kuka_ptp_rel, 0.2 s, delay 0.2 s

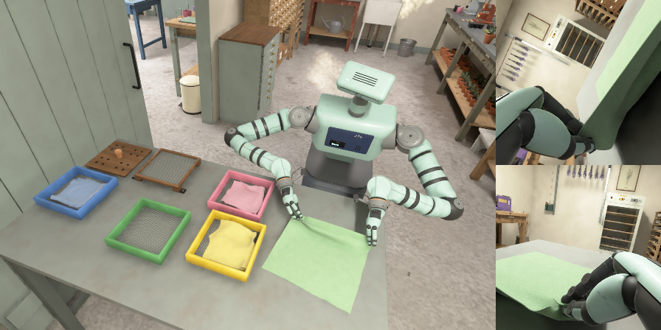R joints 53 70 -41 130 35 -51 114, 557 -120 50, 29 64 -71, 95 -7 32, 0, tips 11 33 105, 19 39 104, 3 39 106. L joints 67 49 -47 126 48 -115 95, 583 133 48, 44 20 -88, -90 17 -41, 0, tips 12 -32 105, 16 -41 105, 3 -42 105. Torso joints 113. Base. Camera 1296 -103 858, -74 -23 -63, -33 94 4

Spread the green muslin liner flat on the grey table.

R: PTP_REL {A1 -0.96, A2 0.06, A3 -0.03, A4 1.15, A5 -0.41, A6 -1.10, A7 0.48}
R: GRIP(0.4)
L: PTP_REL {A1 -1.12, A2 -0.11, A3 -0.85, A4 0.95, A5 -2.00, A6 -0.28, A7 0.67}
